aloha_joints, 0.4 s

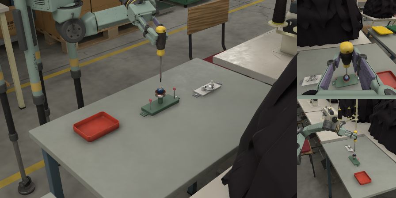R joints -53 93 55 130 113 70 -50, 723 -162 272, 78 -47 -42, -51 -86 0, 33. Torso joints 561. Base. Camera 1233 -1251 725, -39 77 -50, 90 44 -2
[-0.928, 1.622, 0.965, 2.270, 1.978, 1.230, -0.881, 0.27, 0.561, 0.000, 0.000, 0.000]

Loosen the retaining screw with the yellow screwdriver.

[-0.944, 1.587, 0.992, 2.298, 2.002, 1.210, -0.870, 0.00, 0.561, 0.000, 0.000, 0.000]
